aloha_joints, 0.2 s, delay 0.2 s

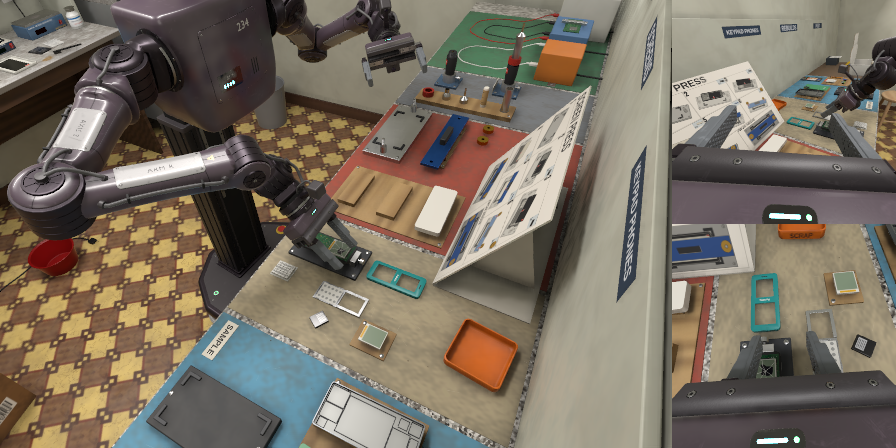R joints 78 60 -93 125 -48 -47 -51, 520 -166 71, 70 8 -71, 11 -99 0, 52. L joints -26 41 39 138 -50 18 -129, 426 195 268, 63 -78 -7, -77 -61 -19, 110. Torso joints 660. Base. Camera 844 -577 712, -43 53 -73, 81 58 -6
[-0.446, 0.707, 0.687, 2.415, -0.876, 0.319, -2.253, 1.00, 1.358, 1.052, -1.629, 2.180, -0.833, -0.828, -0.890, 0.47, 0.660, 0.000, 0.000, 0.000]

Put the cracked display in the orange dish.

[-0.446, 0.708, 0.685, 2.414, -0.875, 0.317, -2.254, 1.00, 1.335, 1.001, -1.670, 2.276, -0.838, -0.987, -0.802, 0.47, 0.660, 0.000, 0.000, 0.000]
